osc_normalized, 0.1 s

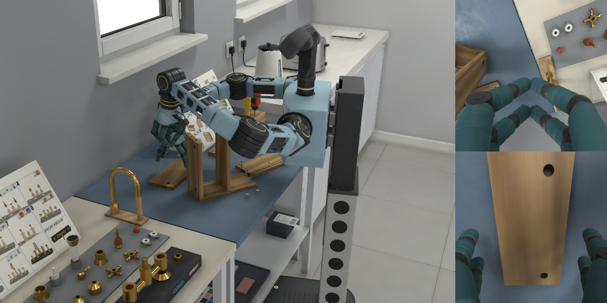R 565 -38 892, 0 0 -100, -97 23 0, 112, tips 19 -66 131, 19 66 132, -19 66 131, -19 -66 131. L 467 330 1149, 16 -12 -98, 58 81 0, 0, tips 19 6 130, 19 -8 130, -19 -8 131, -19 5 130. Base. Camera -57 1839 1869, 19 -88 -43, -98 -21 0

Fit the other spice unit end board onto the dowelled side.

[-0.002, 0.002, -0.021, 0.000, 0.000, 0.000, -1.00, 0.000, 0.000, 0.000, 0.000, 0.000, 0.000, 0.000, 0.000, 0.000, 0.000, 0.000, 0.000, 0.000, 0.000, 0.000, 0.000, 0.000, 0.000, 1.00, 0.000, 0.000, 0.000, 0.000, 0.000, 0.000, 0.000, 0.000, 0.000, 0.000, 0.000, 0.000, 0.000, 0.000, 0.000]
